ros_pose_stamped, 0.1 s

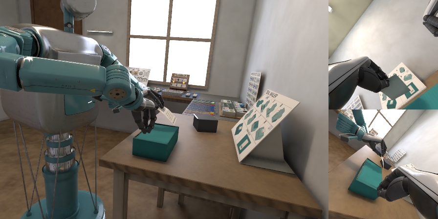R 533 -172 936, 5 25 -97, 26 93 26, 0, tips 14 42 124, 22 51 125, 4 51 124. L 513 50 967, 88 9 -47, -47 -4 -88, 0, tips 15 -41 124, 21 -50 125, 5 -52 124. Base. Camera 746 -730 1152, -26 94 -23, 96 28 8
right_pose: {position: {x: 0.5333, y: -0.1719, z: 0.9359}, orientation: {x: 0.135, y: 0.982, z: 0.129, w: 0.009}}
right_gripper: {position: 0.0000}
right_thumb: {thumb_x: 0.0142, thumb_y: 0.0422, thumb_z: 0.1236}
right_index: {index_x: 0.0218, index_y: 0.0512, index_z: 0.1254}
right_middle: {middle_x: 0.0042, middle_y: 0.0507, middle_z: 0.1243}
left_pose: {position: {x: 0.5131, y: 0.0503, z: 0.9667}, orientation: {x: -0.634, y: 0.576, z: -0.346, w: 0.383}}
left_gripper: {position: 0.0000}
left_thumb: {thumb_x: 0.0146, thumb_y: -0.0413, thumb_z: 0.1236}
left_index: {index_x: 0.0207, index_y: -0.0497, index_z: 0.1251}
left_middle: {middle_x: 0.0048, middle_y: -0.0525, middle_z: 0.1240}
base: {forward: 0.0000, left: 0.0000, turn_left: 0.000}

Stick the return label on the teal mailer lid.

right_pose: {position: {x: 0.5591, y: -0.1469, z: 0.9371}, orientation: {x: 0.086, y: 0.985, z: 0.150, w: 0.013}}
right_thumb: {thumb_x: 0.0149, thumb_y: 0.0453, thumb_z: 0.1225}
right_index: {index_x: 0.0215, index_y: 0.0489, index_z: 0.1246}
right_middle: {middle_x: 0.0043, middle_y: 0.0498, middle_z: 0.1243}
left_pose: {position: {x: 0.5119, y: 0.0042, z: 0.9587}, orientation: {x: -0.616, y: 0.595, z: -0.357, w: 0.372}}
left_thumb: {thumb_x: 0.0214, thumb_y: -0.0674, thumb_z: 0.1107}
left_index: {index_x: 0.0191, index_y: -0.0304, index_z: 0.1150}
left_middle: {middle_x: 0.0050, middle_y: -0.0445, middle_z: 0.1200}
base: {forward: 0.0002, left: 0.0001, turn_left: 0.000}
